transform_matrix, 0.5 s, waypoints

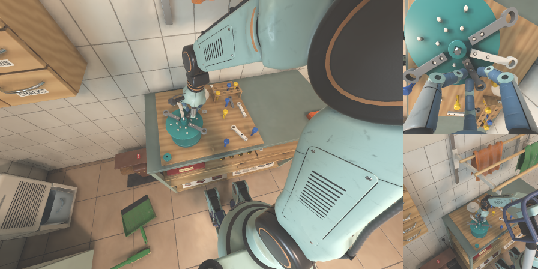R 436 140 134, 13 11 -99, 97 -22 10, 17, tips 0 -15 146, 19 11 148, -12 4 145. Base. Camera 53 194 596, 48 -12 -87, -25 -97 0
matrix: 0.202 0.971 0.127 0.436 0.970 -0.217 0.111 0.140 0.136 0.100 -0.986 0.134; gripper: 0.017; thumb: 0.000 -0.015 0.146; index: 0.019 0.011 0.148; middle: -0.012 0.004 0.145
base: 0.000 0.000 0.000

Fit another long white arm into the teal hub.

matrix: 0.202 0.971 0.127 0.436 0.970 -0.217 0.111 0.140 0.136 0.100 -0.986 0.146; gripper: 0.024; thumb: 0.000 -0.018 0.146; index: 0.016 0.009 0.147; middle: -0.016 0.009 0.146
